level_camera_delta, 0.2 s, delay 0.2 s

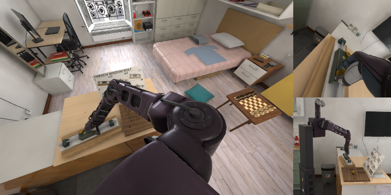R -371 700 203, 0 100 -1, -99 0 -11, 9, tips 13 24 104, 13 54 105, 6 36 61, -9 34 53, -18 33 48. Base. Head -48 55. Camera 810, 0 82 57, 100 0 0

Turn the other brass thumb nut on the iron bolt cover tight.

R500500502501610499491t502517494i502482493m500500496r500500497l501500498 B500500500
